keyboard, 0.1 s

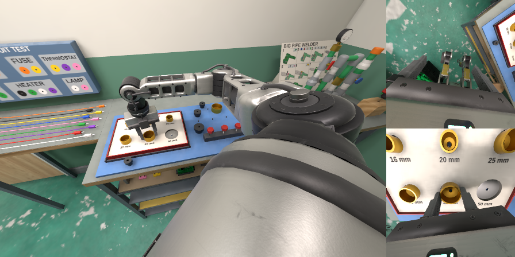R -187 408 360, 0 100 0, 91 0 42, 46. L -338 158 2, 0 100 0, 60 0 80, 110. Base. Head -53 46. Camera 1215, 0 72 70, 100 0 0

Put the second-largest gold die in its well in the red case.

R> f1 z29
